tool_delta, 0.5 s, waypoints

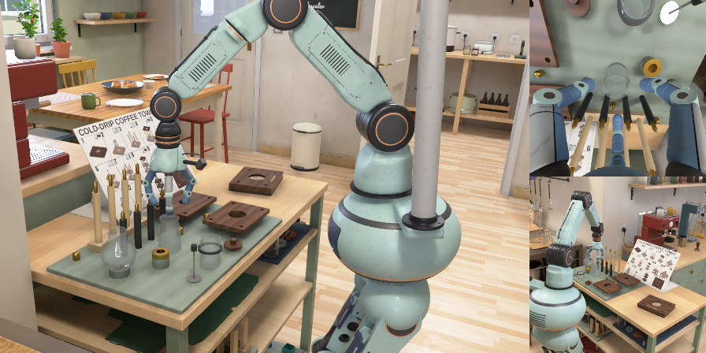R -215 514 1232, 1 100 0, -78 1 -63, 72, tips 0 -45 146, 38 22 146, -38 22 146. Base. Camera 657, 1 33 94, 100 -4 0

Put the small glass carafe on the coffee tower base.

R494502517500499502502t500500500i501500500m499500500 B500500500
